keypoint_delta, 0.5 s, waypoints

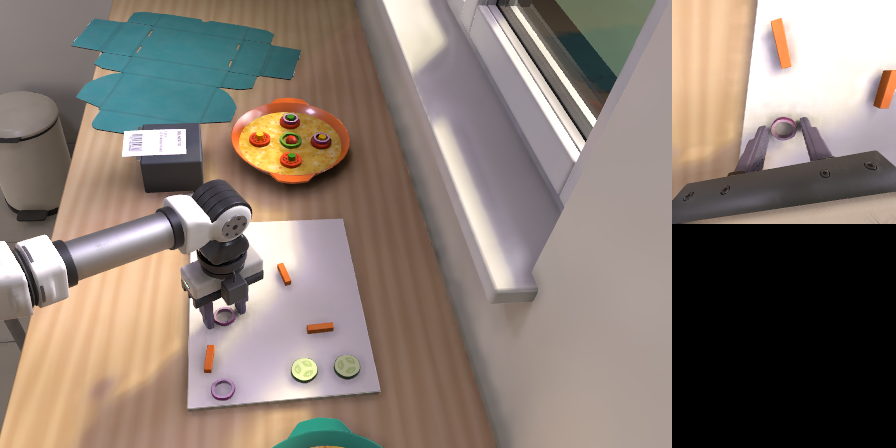R -99 791 564, -1 100 -1, 82 1 57, 45. Base. Camera 815, 7 71 70, 100 -10 0

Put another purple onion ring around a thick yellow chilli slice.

R500500500505500504495500496 B500500500
